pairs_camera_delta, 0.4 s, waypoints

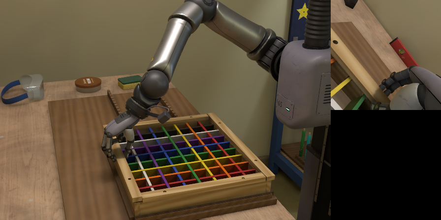R -116 115 1119, -1 92 40, -95 12 -29, 17, tips 13 24 104, 19 54 105, 5 53 105, -8 29 52. Base. Camera 636, 0 -92 -40

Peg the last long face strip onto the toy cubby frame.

position x=+0 y=+5 z=+3 grip=-15 thumb thumb_x=+2 thumb_y=+19 thumb_z=-7 index index_x=+0 index_y=-9 index_z=-3 middle middle_x=+0 middle_y=-10 middle_z=-4 ring ring_x=+0 ring_y=+0 ring_z=+0 | base forward=+0 left=+0 turn_left=+0.0
